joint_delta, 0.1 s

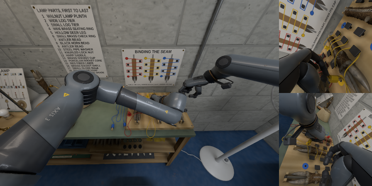R joints 100 97 -96 113 131 -52 -41, 531 -271 923, 0 0 -100, 45 90 0, 4, tips 18 32 107, 25 60 109, 6 44 75, -13 40 67. L joints 97 17 -95 98 59 -100 100, 525 -79 826, 3 43 -90, -99 -10 -8, 0, tips 15 -40 107, 24 -50 109, 6 -45 63, -14 -43 56. Torso joints 515. Base. Head 0 40. Camera 135 0 1280, 77 0 -64, 0 -100 0

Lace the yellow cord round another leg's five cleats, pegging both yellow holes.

R500500500500500500500501t500500500i500500500m500499501r500500500 L492513491511489507504500t503493497i499507495m500500500r500500500 B500500500
